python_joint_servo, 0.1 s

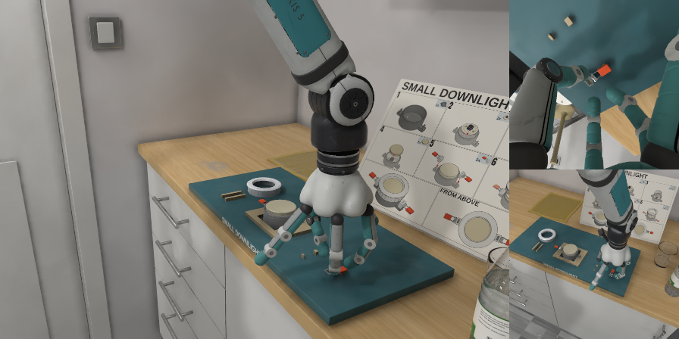R joints 3 50 94 1 33 79, 639 -26 58, 5 0 -100, 13 -99 0, 32, tips 0 -24 147, 113 -37 129, 14 19 146, -14 19 147, -111 -36 131. Torso joints 851. Camera 306 -540 426, 34 87 -35, 93 -36 1
arm.servo_j([0.049, 0.878, 1.634, 0.015, 0.580, 1.378])
arm.gripper.move(0.032)
arm.move_thumb(0.000, -0.024, 0.147)
arm.move_index(0.113, -0.037, 0.129)
arm.move_middle(0.014, 0.019, 0.146)
arm.move_ring(-0.014, 0.019, 0.147)
arm.move_little(-0.111, -0.036, 0.131)
torso.move(0.851)

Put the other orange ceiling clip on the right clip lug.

arm.servo_j([0.049, 0.908, 1.623, 0.015, 0.559, 1.378])
arm.gripper.move(0.023)
arm.move_thumb(0.000, -0.020, 0.146)
arm.move_middle(0.012, 0.016, 0.146)
arm.move_ring(-0.011, 0.015, 0.147)
arm.move_little(-0.113, -0.037, 0.129)
